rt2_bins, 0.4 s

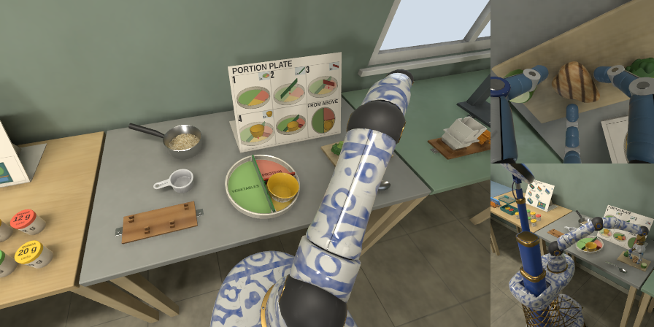R 479 -443 36, 0 -2 -100, 76 65 -2, 63, tips 0 -41 146, 33 19 146, -33 19 146. Base. Head -15 49. Camera 15 131 632, 63 -17 -76, -26 -97 0

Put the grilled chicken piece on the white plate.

0 128 128 127 128 128 128 154 128 132 128 125 126 128 132 125 128 128 128 128 128 128
